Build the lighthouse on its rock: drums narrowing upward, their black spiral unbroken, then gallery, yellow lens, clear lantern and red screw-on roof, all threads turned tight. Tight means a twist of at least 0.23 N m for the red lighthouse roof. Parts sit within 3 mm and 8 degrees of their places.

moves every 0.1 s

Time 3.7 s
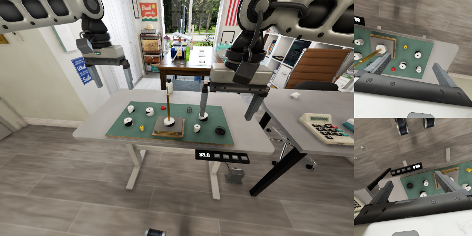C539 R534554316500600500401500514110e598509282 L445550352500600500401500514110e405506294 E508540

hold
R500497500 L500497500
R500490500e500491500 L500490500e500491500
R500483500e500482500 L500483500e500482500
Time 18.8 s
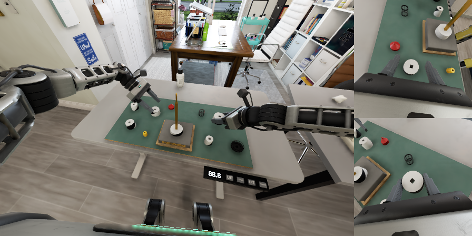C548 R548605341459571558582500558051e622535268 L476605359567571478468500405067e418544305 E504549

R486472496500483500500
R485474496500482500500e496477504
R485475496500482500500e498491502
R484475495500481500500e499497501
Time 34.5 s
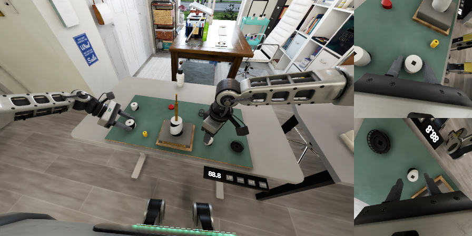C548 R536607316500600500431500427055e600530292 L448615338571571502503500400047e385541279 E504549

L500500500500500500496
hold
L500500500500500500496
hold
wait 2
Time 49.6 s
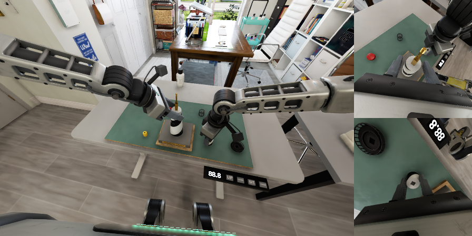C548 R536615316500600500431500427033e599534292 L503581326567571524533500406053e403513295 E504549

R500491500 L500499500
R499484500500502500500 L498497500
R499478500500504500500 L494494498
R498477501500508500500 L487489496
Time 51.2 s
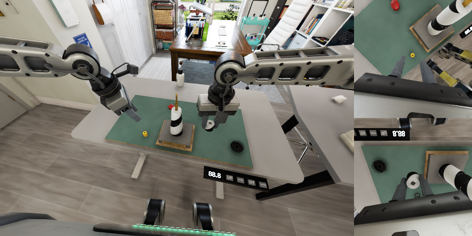C548 R531590318500600500400500501033e598523292 L463586325524596512546500411040e390513282 E504549

R496487501500518500500e496490501 L473523502492495515500e508505512
R496488501500518500500e496489501 L477524502493496514500e509509513
R496488501500519500500 L483525502494497511500e510510514
R497488501500519500500 L490521501496498508500e507511511
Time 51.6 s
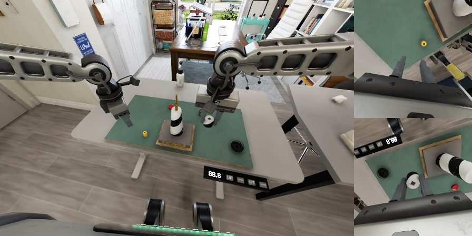C548 R530585318500600500404500529033e597519293 L452596326504600502551500414037e394516288 E504549

R497487501500518500500 L495515500498499505500e505510508
R496487501500518500500 L498509500499499502497e502507504
R496487501500518500500 L499504500500499500497
R496487501500518500500 L500501500500500500500
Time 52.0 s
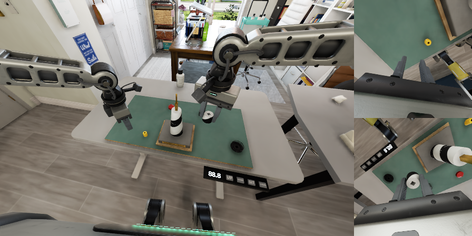C548 R528579319500600500416500554033e595516293 L451601326500600500552500415034e395519290 E504549

R496487501500519500500
R496488502500519500500
R496488501500518500500
R496487501500518500500
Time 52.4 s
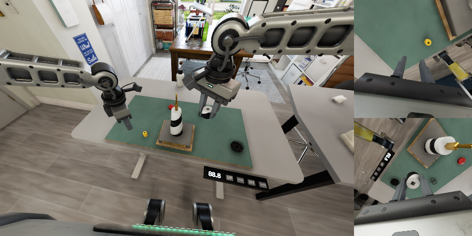C548 R526574319500600500434500575033e594513293 L451601326500600500552500415034e395519290 E504549

R496487501500518500500
R496488501500518500500
R496487501500518500500
R496487501500519500500
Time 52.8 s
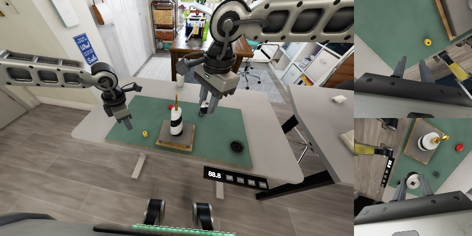C548 R525569319500600500454500589033e592509293 L451601326500600500552500415034e395519290 E504549

R496488501500519500500
R496488501500518500500
R496487502500518500500
R495488502500518500500e493488498
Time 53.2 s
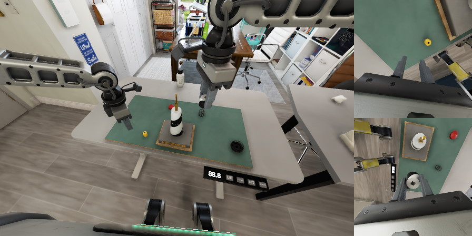C548 R523563320500600500484500599033e590506292 L451601326500600500552500415034e395519290 E504549

R494489502500518500500
R493489502500519500500
R492489502500519500500
R491490502500518500500
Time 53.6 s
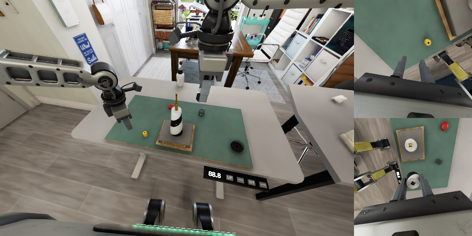C548 R520558321500600500509500600033e586501292 L451601326500600500552500415034e395519290 E504549

R490492503500518500500
R490493503500518500500
R489494503500518500500
R488494503501519500500
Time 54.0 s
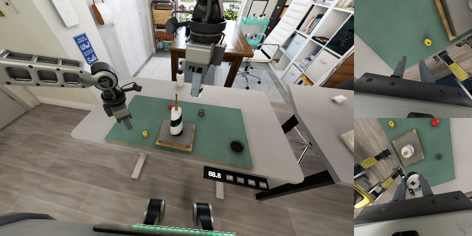C548 R516555322500600500536500593033e581498293 L451601326500600500552500415034e395519290 E504549

R488496503500519500500
R488498504500518500500
R488499504500518500500
R487499504500518500500
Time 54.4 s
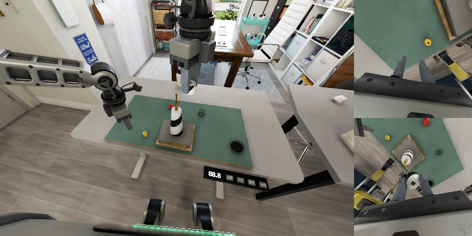C548 R510553324500600500563500577033e575496293 L451601326500600500552500415034e395519290 E504549

R487500504500518500500e486493500
R487501503501517500500
R487501503501516500500
R488501503500512501500
